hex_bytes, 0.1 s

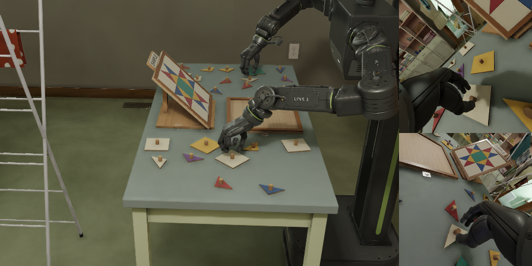R 212 758 1905, 0 100 0, -83 0 -56, 24, tips 12 21 104, 20 57 106, 5 58 105, -8 34 56, -18 33 50. L 102 758 1284, 0 100 1, 100 0 -4, 24, tips 12 -21 104, 20 -57 106, 5 -58 105, -8 -34 56, -18 -33 51. Base. Camera 797, 0 48 88, 100 0 0

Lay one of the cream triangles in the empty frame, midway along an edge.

801800837800800800C4A7FF8447FF8007B17FF8007BD7FF800800800800800800800800800800800800B09800800800800800800800800800800800800800800800800800800
